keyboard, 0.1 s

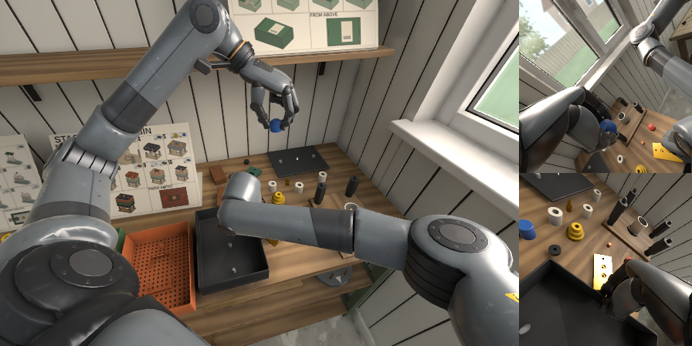R -2 563 355, -29 96 -6, 93 29 24, 0, tips 17 38 123, 24 53 125, 6 53 124, -13 42 57. L 38 238 435, 15 99 0, -97 15 19, 21, tips 17 -26 123, 25 -63 124, 6 -63 124, -14 -43 57. Base. Head 30 42. Camera 617, 0 67 74, 100 0 0

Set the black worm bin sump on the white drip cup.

R> d4 r11 w1 k1 e1 L> a11 r12 w6 q4 l4 x15
